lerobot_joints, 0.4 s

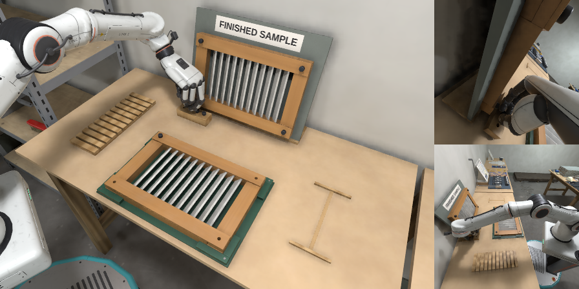R joints -28 61 51 -65 92 73, 756 220 56, -9 -4 -99, 45 -89 -1, 4, tips 22 55 176, 33 81 178, 9 80 177, -14 57 90, -30 56 81. Torso joints 533. Base. Camera 335 -557 736, 40 57 -71, 82 -58 0
{"j1.pos": -27.9, "j2.pos": 61.0, "j3.pos": 51.4, "j4.pos": -65.1, "j5.pos": 92.2, "j6.pos": 73.3, "grip.pos": 3, "thumb_x.pos": 22.0, "thumb_y.pos": 54.7, "thumb_z.pos": 175.9, "index_x.pos": 33.3, "index_y.pos": 80.5, "index_z.pos": 177.8, "middle_x.pos": 8.9, "middle_y.pos": 79.9, "middle_z.pos": 177.0, "ring_x.pos": -14.0, "ring_y.pos": 57.0, "ring_z.pos": 89.6, "little_x.pos": -29.9, "little_y.pos": 56.4, "little_z.pos": 80.7, "t1.pos": 532.7, "forward.pos": 0.0, "left.pos": 0.0, "turn_left.pos": 0.0}

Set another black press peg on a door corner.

{"j1.pos": -27.9, "j2.pos": 59.3, "j3.pos": 51.6, "j4.pos": -65.5, "j5.pos": 93.6, "j6.pos": 71.8, "grip.pos": 0, "thumb_x.pos": 23.0, "thumb_y.pos": 69.6, "thumb_z.pos": 170.8, "index_x.pos": 32.3, "index_y.pos": 71.5, "index_z.pos": 174.8, "middle_x.pos": 8.6, "middle_y.pos": 73.9, "middle_z.pos": 174.1, "ring_x.pos": -13.9, "ring_y.pos": 58.0, "ring_z.pos": 84.2, "little_x.pos": -29.8, "little_y.pos": 57.7, "little_z.pos": 76.5, "t1.pos": 532.8, "forward.pos": -0.1, "left.pos": 0.2, "turn_left.pos": 0.0}
